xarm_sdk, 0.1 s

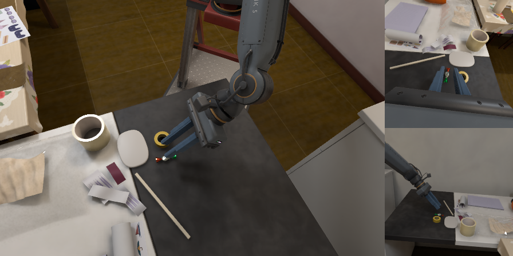R 799 39 75, 42 -53 -74, -78 -63 0, 29. Camera 1018 157 634, -47 -13 -87, -37 93 6
arm.set_servo_cartesian([799.3, 39.1, 74.8, 179.6, -42.3, -51.0])
arm.set_gripper_position(191)

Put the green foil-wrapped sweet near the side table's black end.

arm.set_servo_cartesian([800.6, 38.7, 66.7, 180.2, -41.8, -50.3])
